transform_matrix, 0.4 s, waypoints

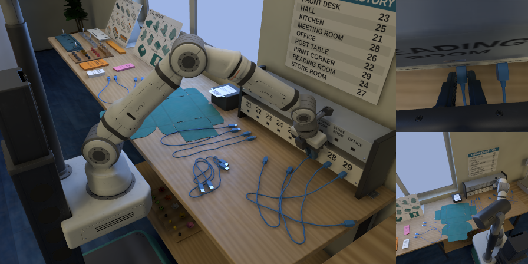R 666 -329 72, 42 0 -91, 1 -100 0, 16. Base. Camera -147 -878 745, 45 71 -55, 84 -54 0
matrix: 0.908 0.005 0.418 0.666 0.003 -1.000 0.005 -0.329 0.418 -0.003 -0.908 0.072; gripper: 0.016
base: 0.000 0.000 0.000

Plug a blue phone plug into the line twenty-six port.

matrix: 0.909 0.008 0.416 0.658 0.005 -1.000 0.007 -0.327 0.416 -0.004 -0.909 0.081; gripper: 0.025
